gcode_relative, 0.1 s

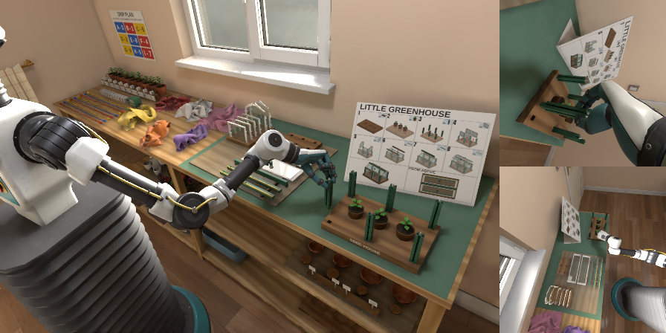R 484 -646 920, -20 -70 -69, 96 -29 1, 13, tips 14 31 125, 23 60 126, 6 59 126, -10 43 56, -22 41 51. Base. Camera -261 -901 1555, 66 48 -58, 51 -85 -13

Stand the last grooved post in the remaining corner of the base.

G91 G1 X-9.4 Y-4.5 Z-3.2 A-0.1 B-0.1 C2.3 S0.1
